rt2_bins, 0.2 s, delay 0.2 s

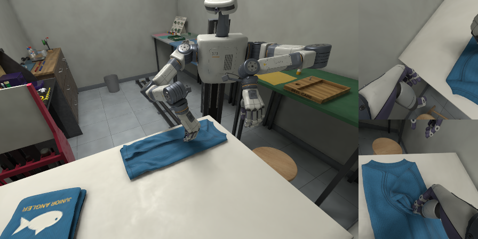R 588 -212 843, -12 -25 -96, 43 86 -28, 0, tips 15 42 126, 22 50 126, 2 50 127, -13 47 122, -28 49 110. L 561 44 903, 0 0 -100, -100 -8 0, 42, tips 15 -18 124, 21 -75 126, 4 -76 125, -12 -76 122, -27 -78 109. Base. Camera 1184 -205 1362, -81 -6 -58, -4 100 -5

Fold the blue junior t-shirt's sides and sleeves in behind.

0 126 124 130 144 120 127 255 128 128 128 128 128 128 128 128 128 128 128 128 128 128 128 128 128 128 128 128 128 143 128 128 128 128 128 128 128 128 128 128 128 128 128 128 128 128 128 128
